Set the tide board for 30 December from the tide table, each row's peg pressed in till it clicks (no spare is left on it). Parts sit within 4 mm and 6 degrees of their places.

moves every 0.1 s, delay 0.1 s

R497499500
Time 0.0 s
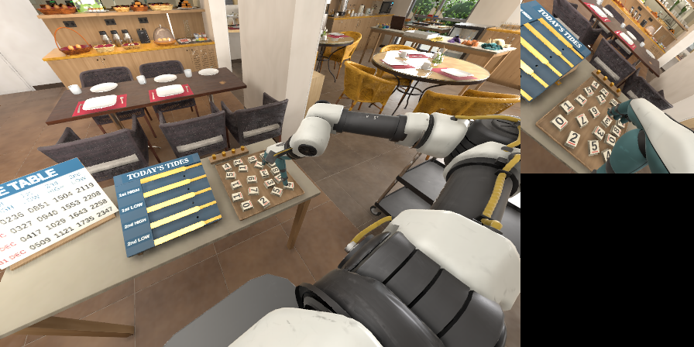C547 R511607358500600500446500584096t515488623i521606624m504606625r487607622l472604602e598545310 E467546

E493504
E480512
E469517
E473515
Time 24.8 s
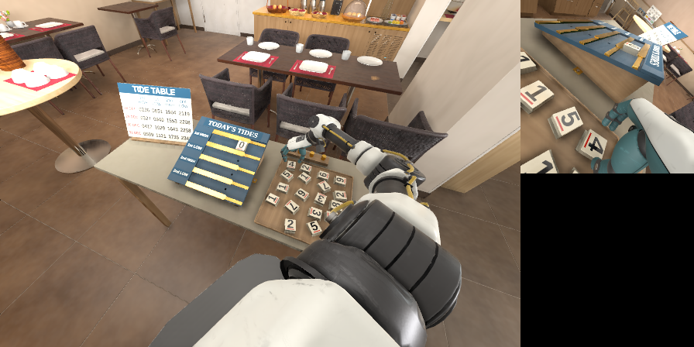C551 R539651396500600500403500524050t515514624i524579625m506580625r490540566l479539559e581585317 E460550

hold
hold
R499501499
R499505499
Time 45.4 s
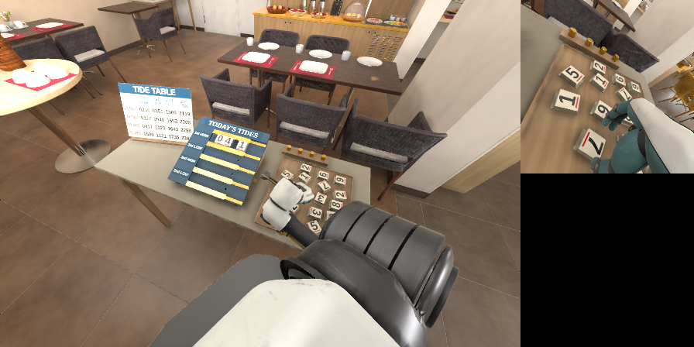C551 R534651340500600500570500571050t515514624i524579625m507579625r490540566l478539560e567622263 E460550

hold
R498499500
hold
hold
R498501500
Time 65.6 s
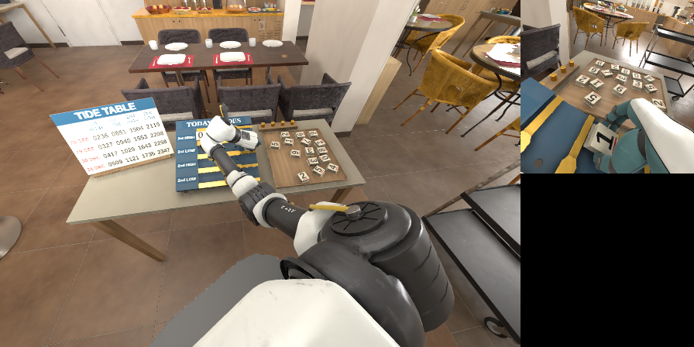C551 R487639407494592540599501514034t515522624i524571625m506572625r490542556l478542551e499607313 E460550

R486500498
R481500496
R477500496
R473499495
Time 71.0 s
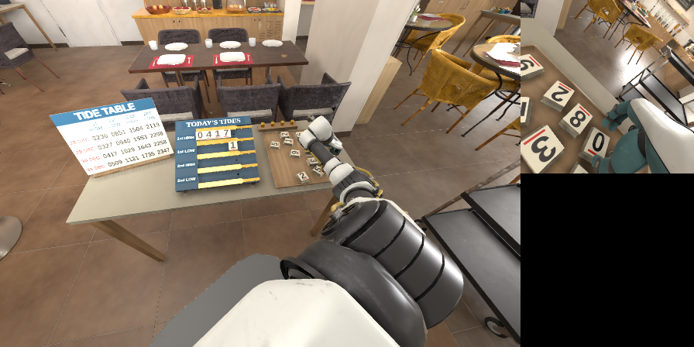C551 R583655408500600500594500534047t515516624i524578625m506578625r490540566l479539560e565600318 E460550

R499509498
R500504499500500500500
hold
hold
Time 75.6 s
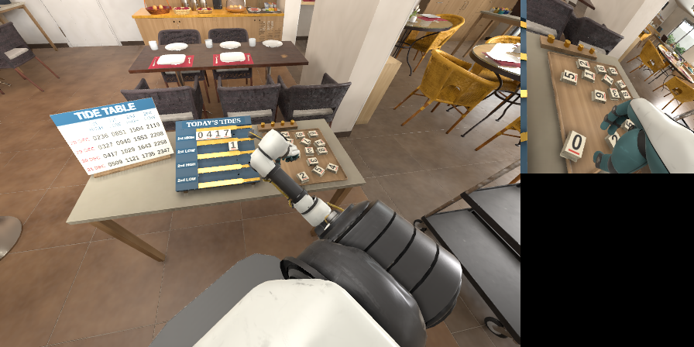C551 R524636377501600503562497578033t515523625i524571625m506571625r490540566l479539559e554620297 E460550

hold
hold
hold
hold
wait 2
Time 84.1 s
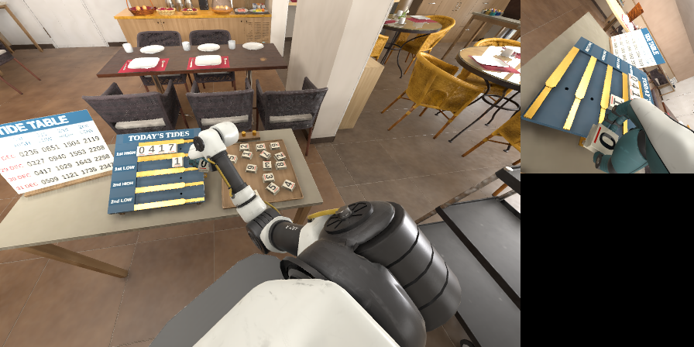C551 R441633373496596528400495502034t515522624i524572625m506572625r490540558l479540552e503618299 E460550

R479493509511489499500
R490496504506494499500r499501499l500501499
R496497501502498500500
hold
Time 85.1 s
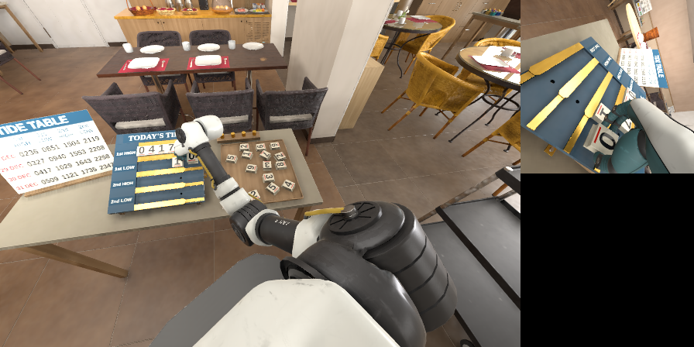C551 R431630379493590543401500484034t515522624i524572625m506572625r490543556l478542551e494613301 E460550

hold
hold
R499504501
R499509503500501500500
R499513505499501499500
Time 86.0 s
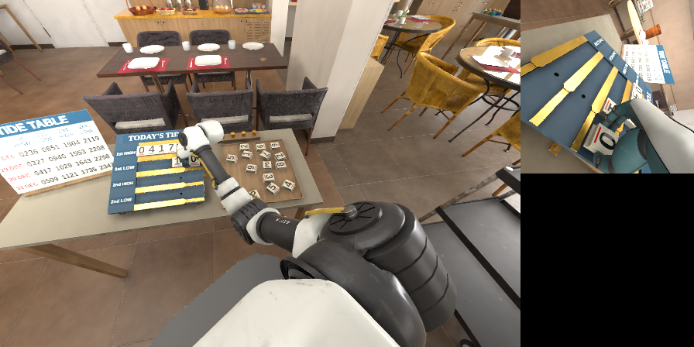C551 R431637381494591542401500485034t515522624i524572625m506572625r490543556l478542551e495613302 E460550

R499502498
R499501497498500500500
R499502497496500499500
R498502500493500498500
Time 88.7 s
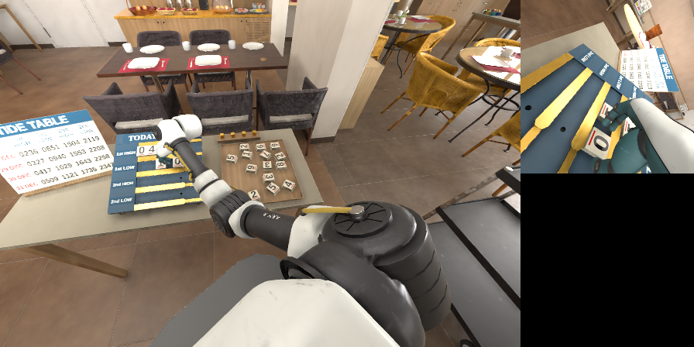C551 R416632376495595532401500484050t515514624i524579625m506579625r490541559l478540554e484604303 E460550

R553503484494496499500r500500504l501499504
R560510484493495499500l500501503
R563512483493494498500r500500502l500500502
R563514483493494498500r500500502l500500501
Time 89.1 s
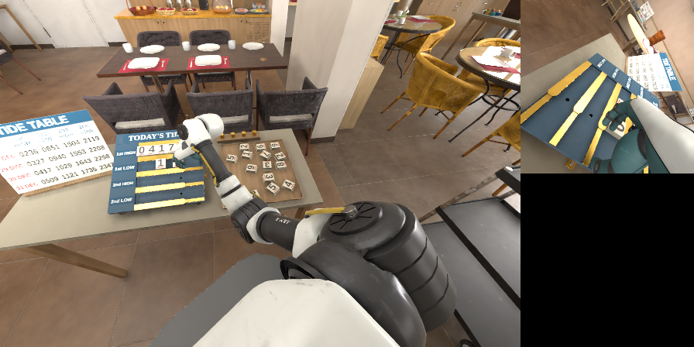C551 R436632370494597524402499479050t515514624i524579625m506579625r490541564l479539558e498614303 E460550

R563516482492494498500r500499501
R563518483492494497500r500499501
R563519483493493497500
R562521482493494497500
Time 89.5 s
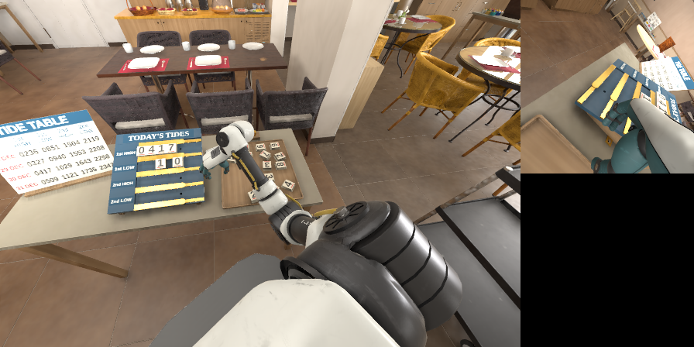C551 R461639363495599515404500471050t515514624i524579625m506579625r490541565l478539559e525620304 E460550

R561521482492494497500
R554519483493495498500
R546515486494496498500
R533511489495497498500
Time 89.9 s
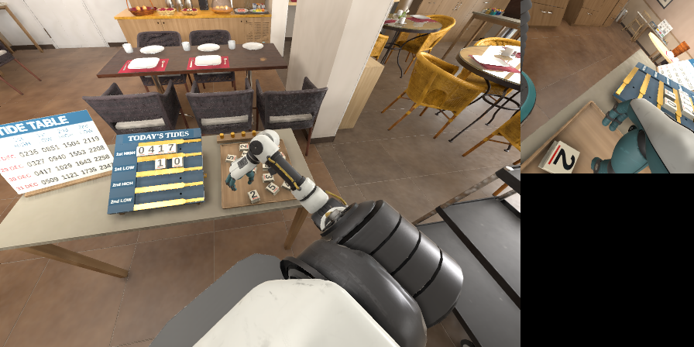C551 R484648356498600505407500463050t515514624i524579625m506579625r490540566l479539559e556615305 E460550

R520506493497498499500
R509503497
hold
hold
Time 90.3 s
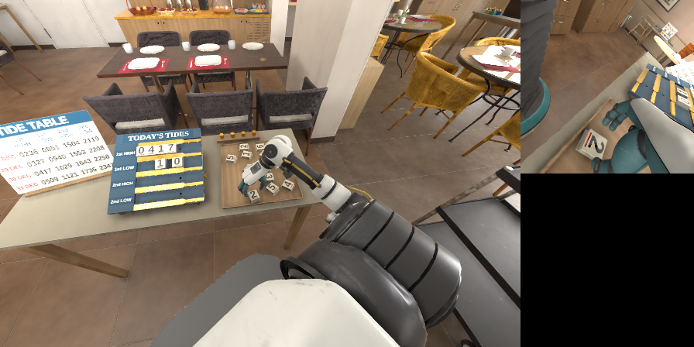C551 R494651352499600500408500461050t515514624i524579625m506579625r490540566l479539559e568609305 E460550

R499499499
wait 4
R499499500
hold
hold
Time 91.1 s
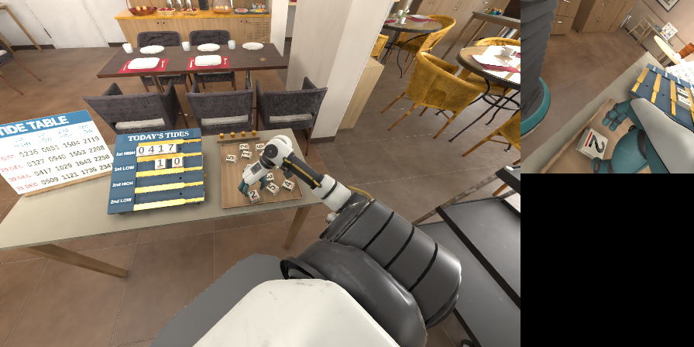C551 R495651353500600500408500461050t515514624i524579625m506579625r490540566l479539559e568609305 E460550

hold
R499501499
R499505499500499500500
R498510499
R498513499
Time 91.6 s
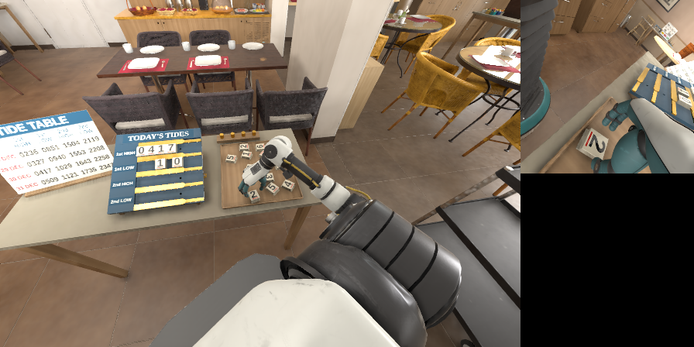C551 R494653353499600500408500460050t515514624i524579625m506579625r490540566l479539559e567610305 E460550

R499515499500500499500
R500514499
R499510499
R499506499
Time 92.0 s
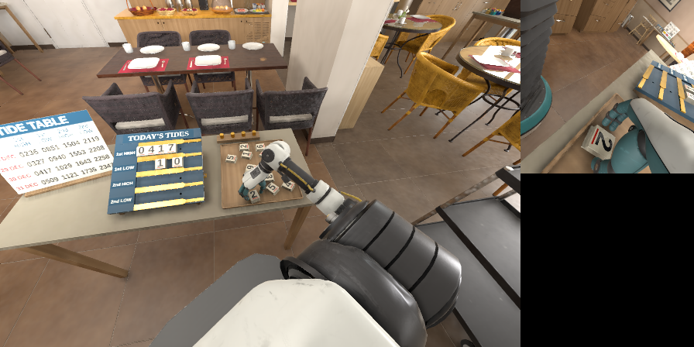C551 R494659352500600500408500460050t515514624i524579625m506579625r490540566l479539559e563613303 E460550

R499503499
hold
hold
hold
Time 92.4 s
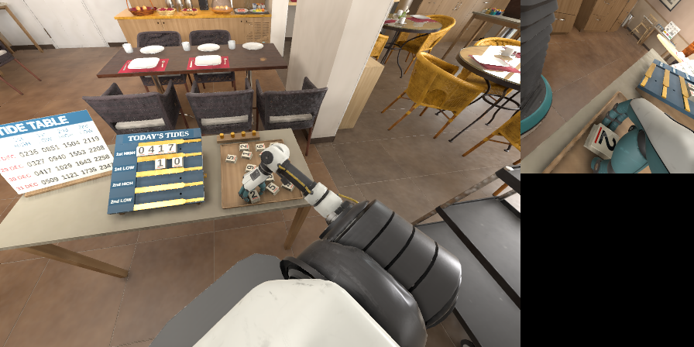C551 R494661352500600500408500460050t515514624i524579625m506579625r490540566l479539559e562615302 E460550

R501498500t500510500i500490500m500490500
Rt500506500i500498501m500498500
R501498500t500504500i500497500m500497500
Ri500498500m500498500
Rt501508499i500494499m500494499r500500499l500500499
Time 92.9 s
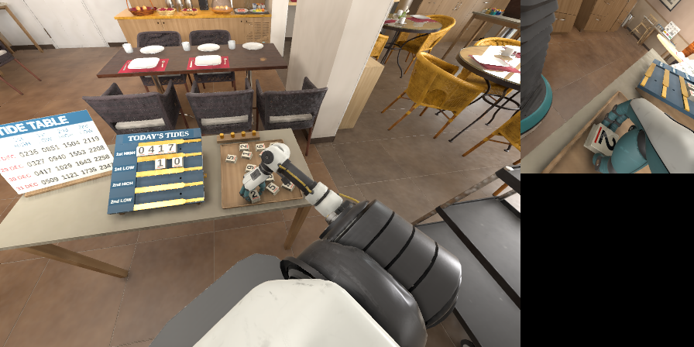C551 R494661353500600500408500460040t515520624i524575625m506575625r490540566l479539559e563614302 E460550

Rt501517497i499491499m500491498r500500497l501500497
Rt502523494i499490498m500490497
Rr500500497
R499494499t502522494i499488497m500488496r500500497l501501497
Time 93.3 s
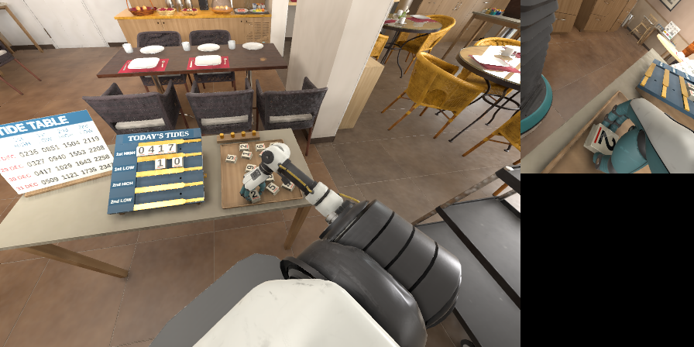C551 R495661353500600500408500460035t515522624i524572625m506572625r490540563l479539557e563614302 E460550

R499489499
R499480501r500500497
R498473503501502500500r500500497l500500498
R493467509505508501500
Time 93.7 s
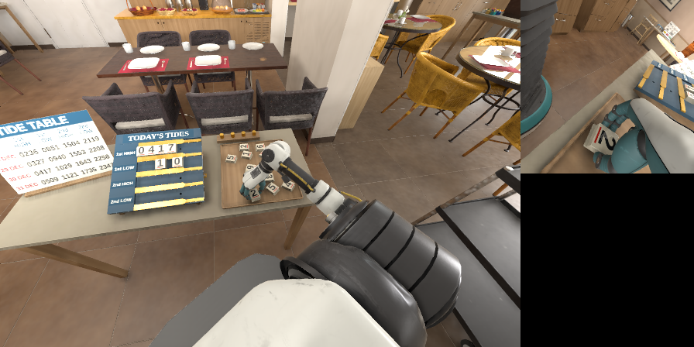C551 R494657353500600500408500460034t515522624i524572625m506572625r490540560l479540554e564613303 E460550

R487466515509515501500
R480467525514522502500r500501498l500501498
R474469532517528503500
R472471536519530503500
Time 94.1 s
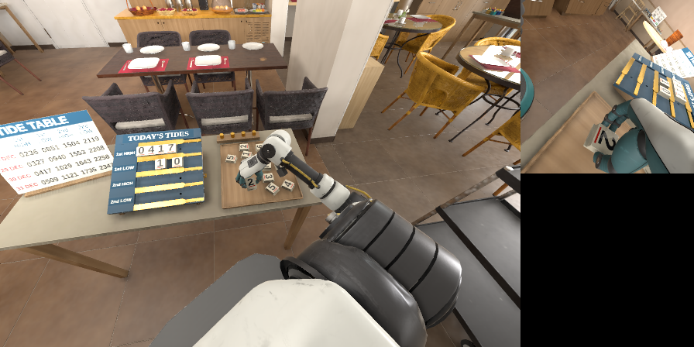C551 R490644360500599512403503478034t515522624i524572625m506572625r490540558l479540553e566610306 E460550

R473473536519530502500m499488497r499501499l500501499
R476476530517527500500
R480481523513523498500
R486486515509516497500r500502499
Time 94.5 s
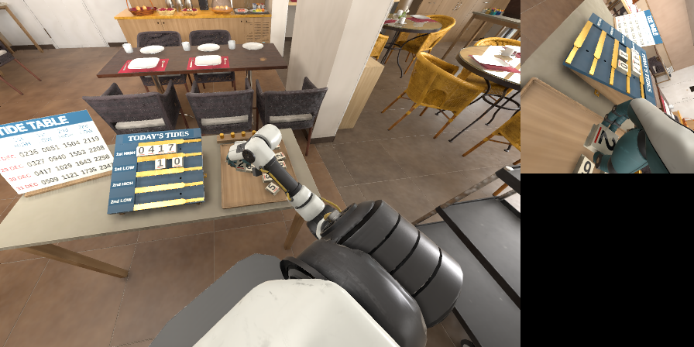C551 R480634375506594534402500518034t515522624i524572625m506572625r490541556l478541551e546621300 E460550

R491491508506510497500
R496495503
hold
R500498499501501500500
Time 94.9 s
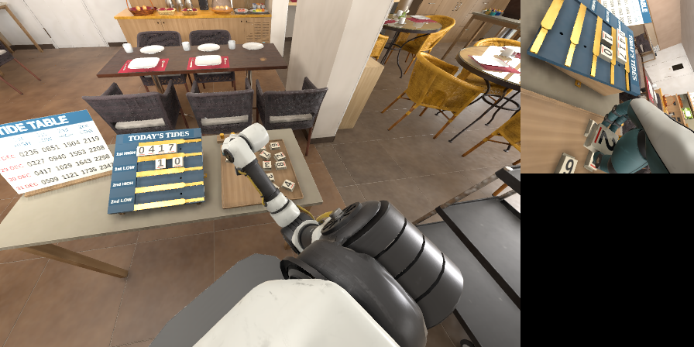C551 R477630380515590540406501534034t515522624i524572625m506572625r490543556l478542551e530624297 E460550

hold
hold
hold
B500498503
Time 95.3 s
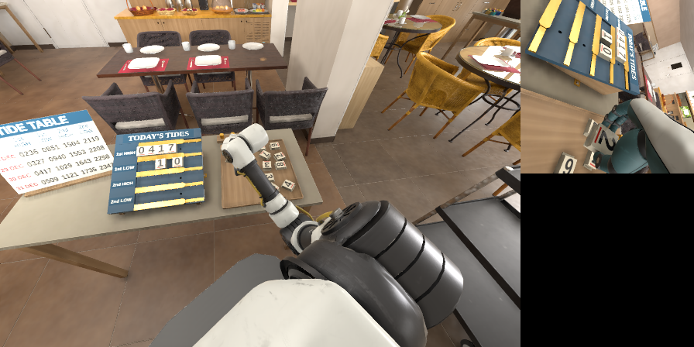C551 R477630380515590541406500535034t515522624i524572625m506572625r490543556l478541551e529624297 E460550

B500493514
B499485529
B499478543
B499472554
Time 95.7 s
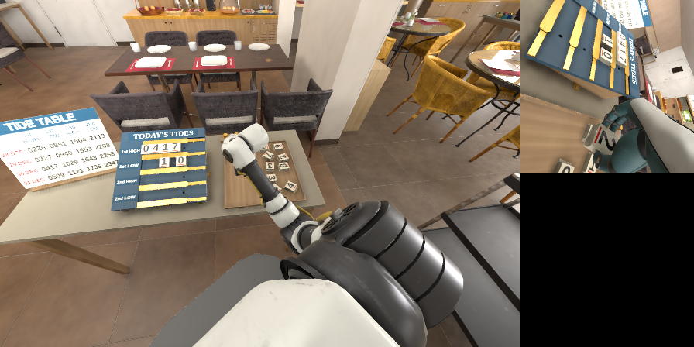C551 R477630380516590541406500535034t515522624i524572625m506572625r490543556l478541551e531625298 E460550

B499466563
B499464568
B499462572
Rt500522494 B499464570
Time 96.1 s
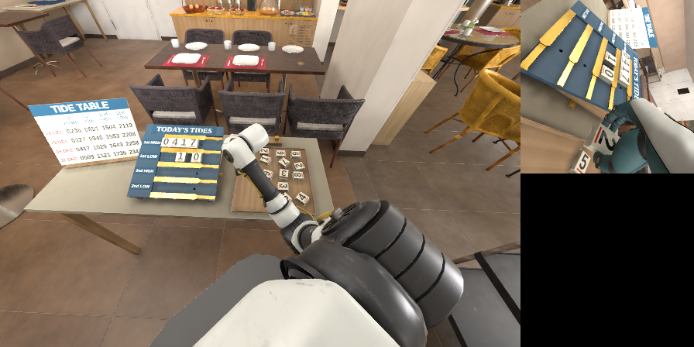C551 R477630380515590541406500535034t515522624i524572625m506572625r490543556l478541551e530624297 E460550

B499466566
B499469559
B499474549
B499482535
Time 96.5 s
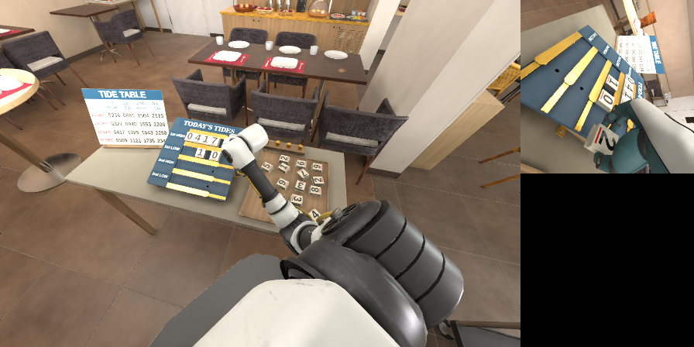C551 R476630380515590541406500535034t514522624i524572625m506572625r490543556l478541551e529625296 E460550

B499489521
hold
hold
hold
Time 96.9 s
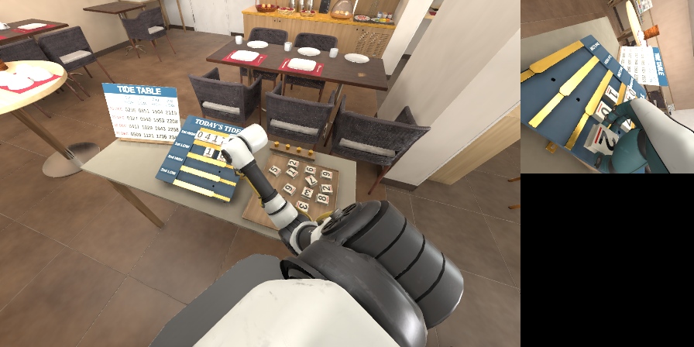C551 R476630379516590541406500535034t514522624i524572625m506572625r490543556l478541551e528625296 E460550

hold
hold
R500504502
R499509503500500501500
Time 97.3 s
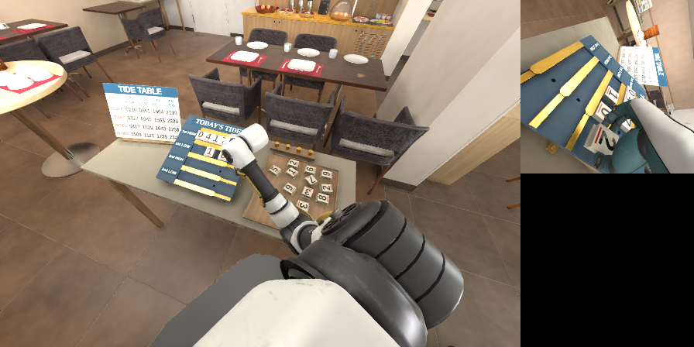C551 R477630380516590541406500535034t514522624i524572625m506572625r490543556l478541551e530625297 E460550

R499514504
R500515505
R501512504
R501509503t502522494m500488496
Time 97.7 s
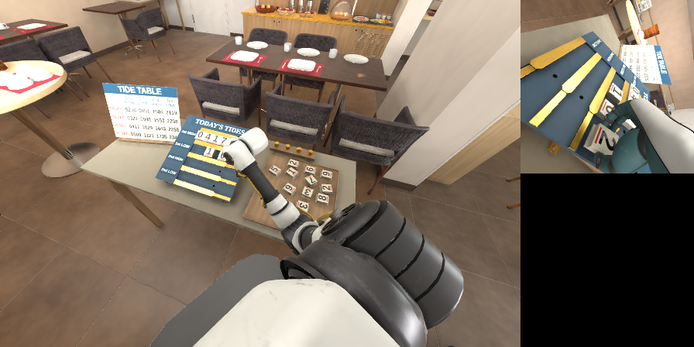C551 R476635382515590541406499535034t514522624i524572625m506572625r490543556l478541551e530625296 E460550

R500505501
R499503499
R498502498499500501500
R498502498496500501500
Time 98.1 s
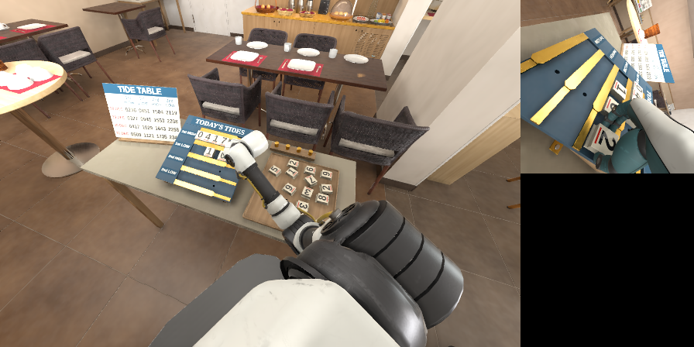C551 R477638383515590541406499535034t514522624i524571625m506572625r490543556l478541551e531625296 E460550

R498503501493500502500
R498502504492500503500
R494502505494500502500
R489502506
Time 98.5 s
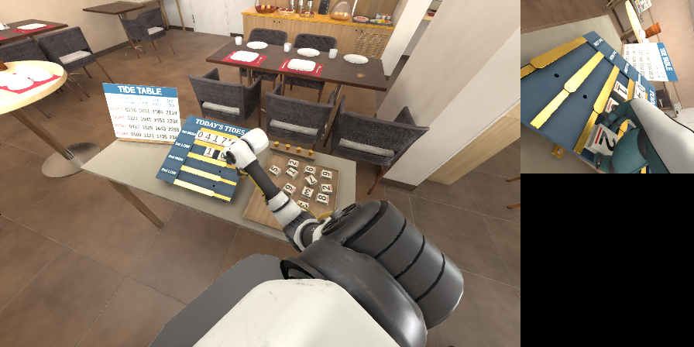C551 R476639383512593534406499535034t514522624i524571625m506571625r490543556l478541551e532624299 E460550

R483503507
R478502508
R473501510
R471500510
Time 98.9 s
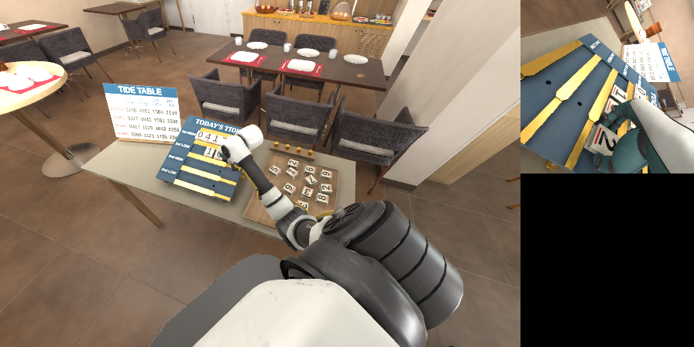C551 R470639386511594532406499535034t514521624i524571625m506571625r490543556l478541551e524622302 E460550

R475500508501499500500
R482500506
R491499503t503523494i499490498m500490497
hold
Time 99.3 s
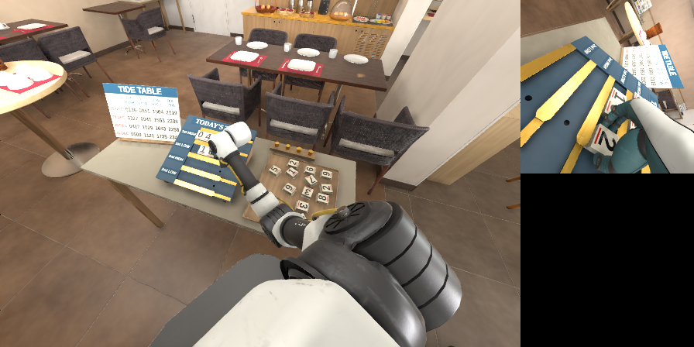C551 R461639389511594532406499534034t515521624i524571625m506571625r490543556l478541551e514620303 E460550

R499500500
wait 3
R500500499t501512498i499495500m500495499
R501499499t499500500i500499500m500499500
R500496498t500498500i500502500m500502500
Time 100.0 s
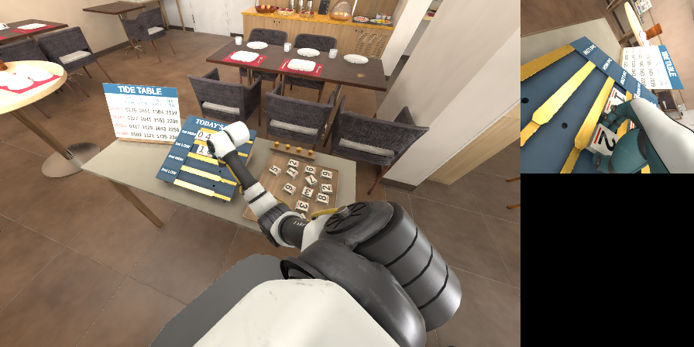C551 R460639389511594532406499534035t515521624i524571625m507571625r490543556l478541551e513620303 E460550

R500492496t500496500i500504500m500504500
R499483493500500500500t500494500i500507500m500507500r500499502l500499501
R501476491500499500500i500507500m500507500r500496503l500498505
R509474490499496501500t500497500i500504500m500504500r500499505l500499504
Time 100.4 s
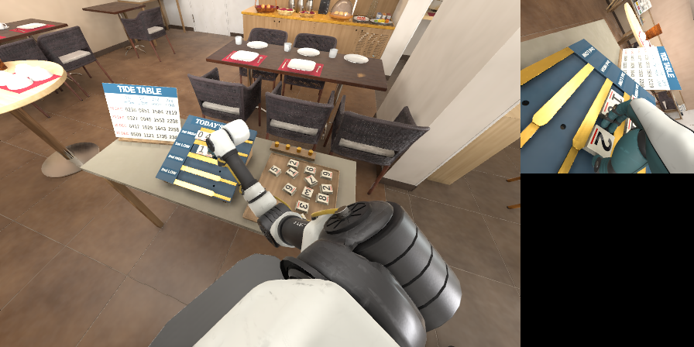C551 R460635387511594532406499534046t515516624i524577625m507577625r490543556l478541551e513620302 E460550

R519478489498492501500r500499504l501498504
R529486489496487501500r500500507l501499504
R536492488495483501500r500499505l501499504
R541497487495480500500r500500504l500501503
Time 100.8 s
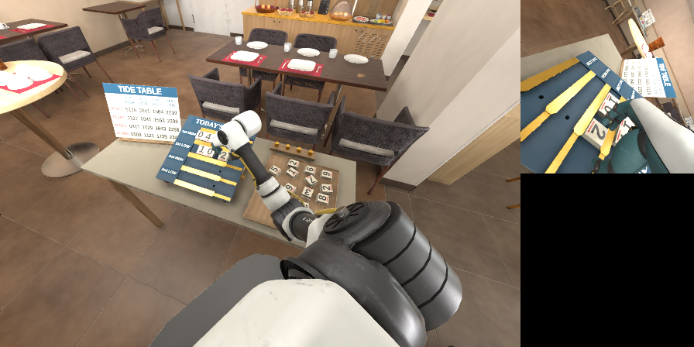C551 R468628384506595530402499521050t515514624i524579625m507579625r490540563l479539557e523619306 E460550

R541500485495479500500l500500502
R541504484494479499500r500500501l500500501
R542506484493479499500
R546510484492478498500
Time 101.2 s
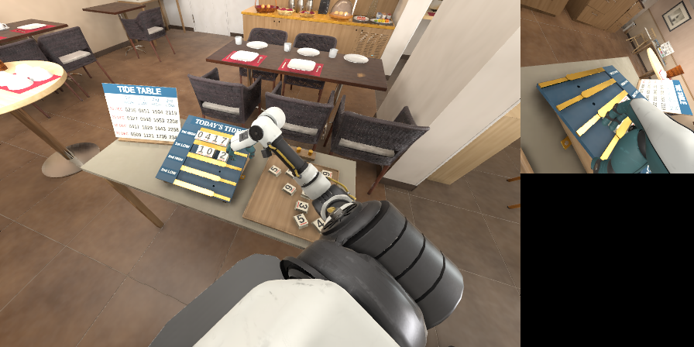C551 R484629378499597524400501493050t515514624i524579625m507579625r490540566l478539559e553611313 E460550

R551514484492476498500
R555518484492475498500
R558520484492474497500
R559524484493473496500
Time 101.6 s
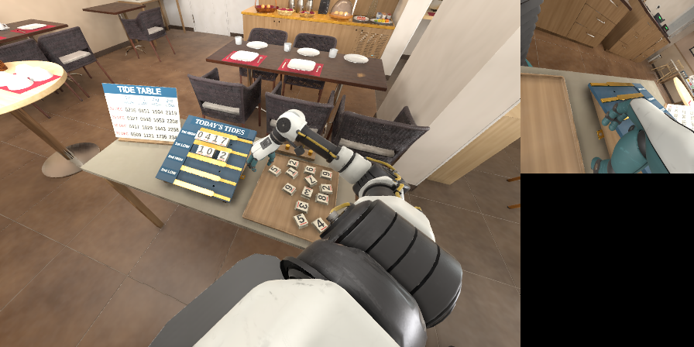C551 R505636371496599513408502460050t515514624i524579625m507579625r490540566l478539559e577592316 E460550

R558527484493473496500
R551528485494476497500
R543526486494479497500
R531520489496485497500
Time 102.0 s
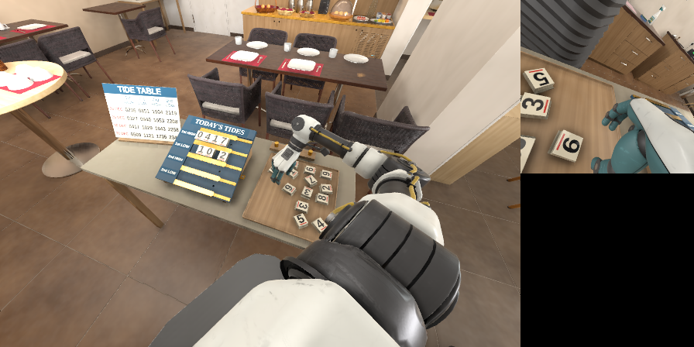C551 R527647365498600503428501431050t515514624i524579625m507579625r490540566l478539559e583584316 E460550

R519512492497490498500
R509505496
R503501498
hold
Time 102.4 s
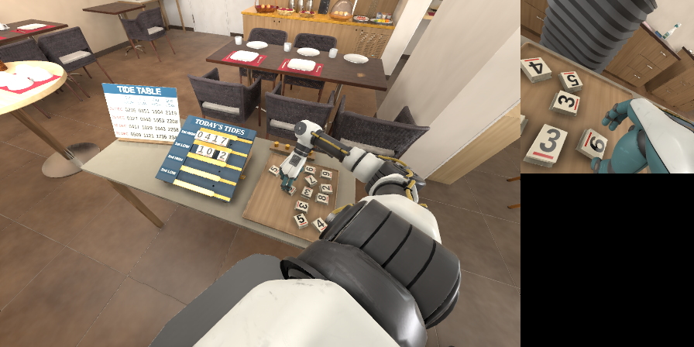C551 R534651362499600500437499422050t515514624i524579625m507579625r490540566l478539559e582587315 E460550

hold
R499502499500499499500
R498505499
R498510498501499500500
R498513498501499500500
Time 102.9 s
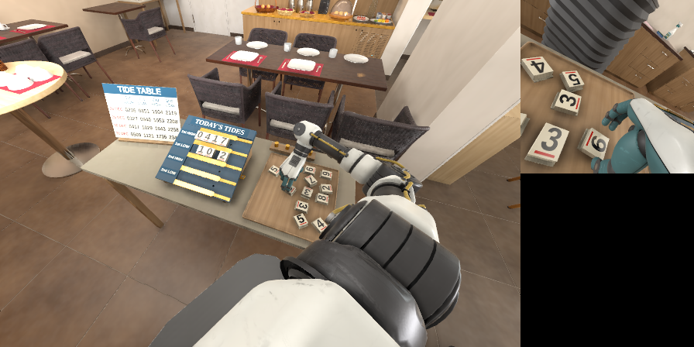C551 R534653362500600499438500422050t515514624i524579625m507579625r490540566l478539559e581589314 E460550

R499515498
R499514499
R499511499
R499506499
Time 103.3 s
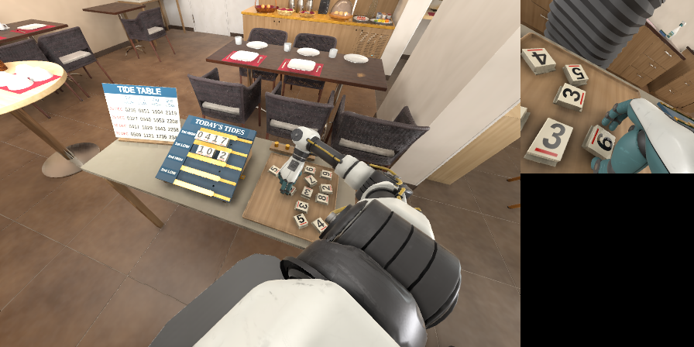C551 R533659362500600500438500421050t515514624i524579625m507579625r490540566l478539559e578594313 E460550

R500502499
hold
hold
hold
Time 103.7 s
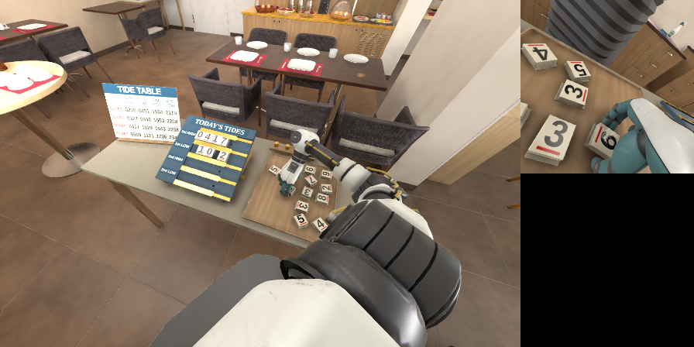C551 R533661362500600500438500421050t515514624i524579625m507579625r490540566l478539559e576596312 E460550

Rt500510500i500495500m500490500
R500498500
Rt500505500i500495500m500495500
R500499500t500498500i500495500
Ri500495500
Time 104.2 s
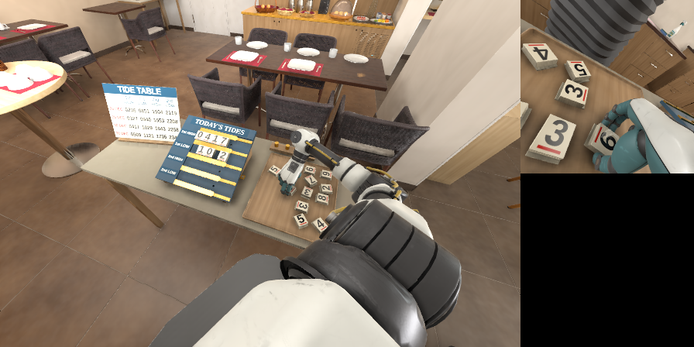C551 R534661362500600500438500421038t515520625i524574625m507573626r490540566l478539559e576596313 E460550

Rt500505499i499499500m500497499
Rt501515497i499496499m499493498r500500498l501501498
R499498499t502523495i499492498m499489497r500500497
R499494499t502522495i499489498m499489497l501500497
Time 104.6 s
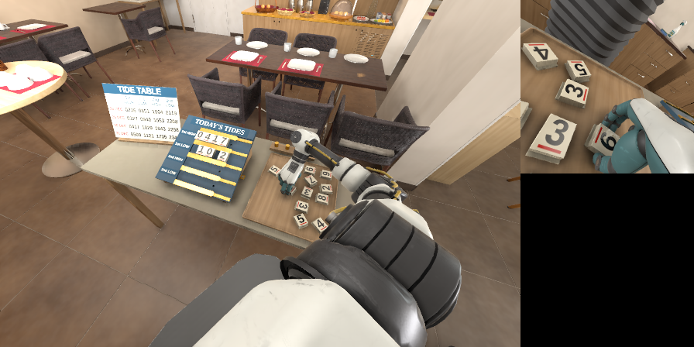C551 R534661362500600500438500421036t515521624i524572625m506572625r490540565l479539559e576596313 E460550

R500489499t501522494i499488497m500488496r500500497l500500497
R500481500r500500497
R498473501501501499500r500500497l500500498
R490467503503504497500r500500497l501501498
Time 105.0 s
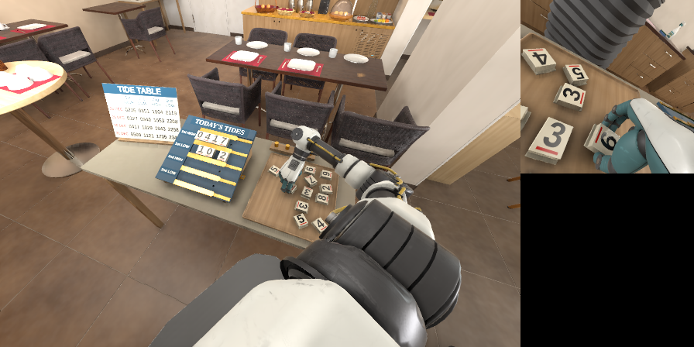C551 R534656362500600500438500421034t515522624i524571625m506571625r490540561l479540555e578593313 E460550

R481466505506508494500
R466468509510515492500r500501497l500501498
R453471513514521492500
R442473516517526495500
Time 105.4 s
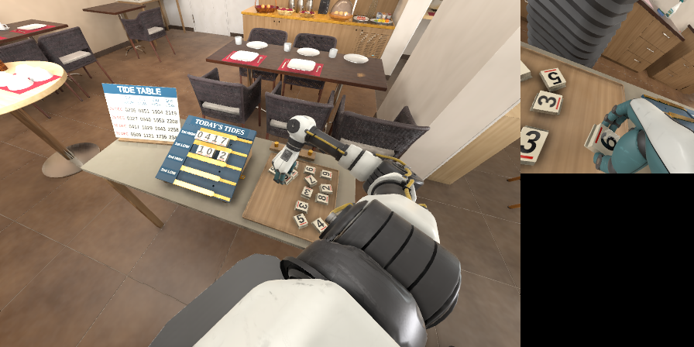C551 R524644366510599510428514432034t515522624i524571625m507571625r491541558l479541553e581587316 E460550

R438474518519529498500r499501498l500501498
R437475518518532503500
R439477517518533507500
R443483514516533510500r500502499
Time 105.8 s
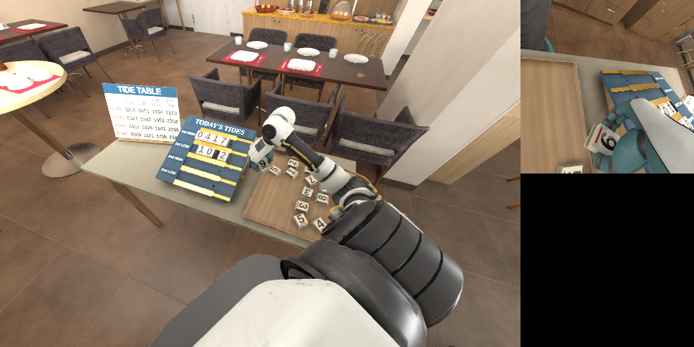C551 R501634374519594527408526472034t515522624i524571625m507571625r490542556l478542551e565603314 E460550

R447488512515532513500
R456493508513530514500
R464497505511526513500
R476501501508519510500
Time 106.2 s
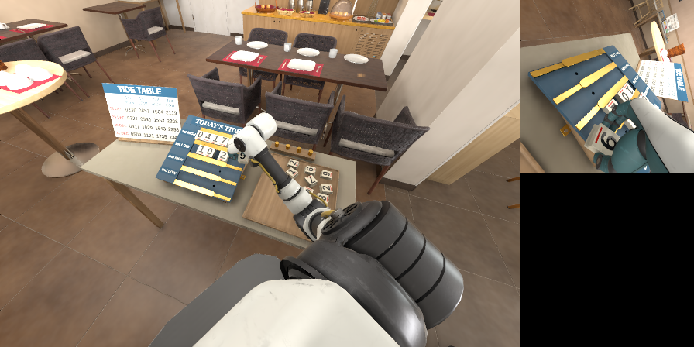C551 R481629379516591537402510518034t515522624i524571625m507571625r490543556l478542551e540619305 E460550

R485502500506513507500
R493501499
hold
hold
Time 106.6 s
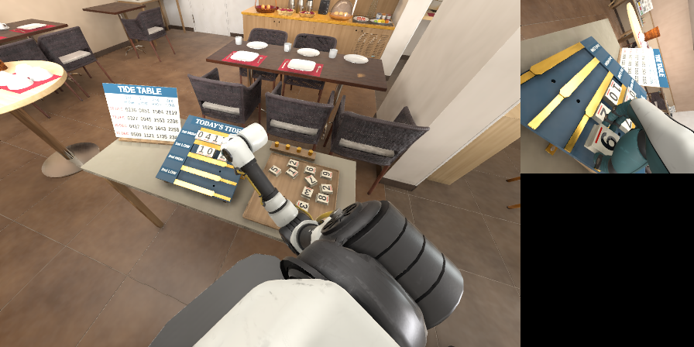C551 R476630380515590541406500534034t515522624i524571625m507571625r490543556l478542551e529624297 E460550

hold
R500504500
R501510501
R501514503
R501514504
